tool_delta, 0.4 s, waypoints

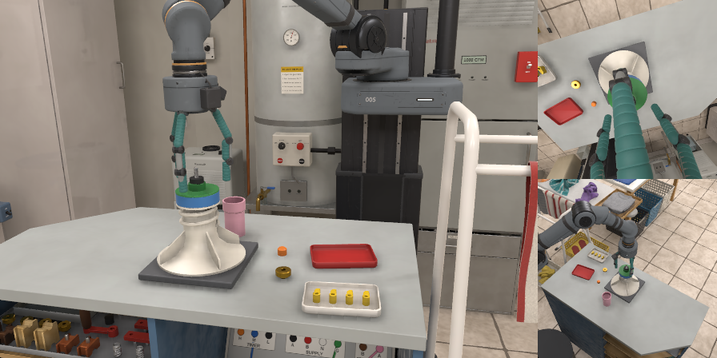R -148 253 894, 0 100 0, -97 0 -23, 102. Camera 436, -1 28 96, 100 2 0

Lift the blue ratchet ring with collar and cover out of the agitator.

R499500527500500500500
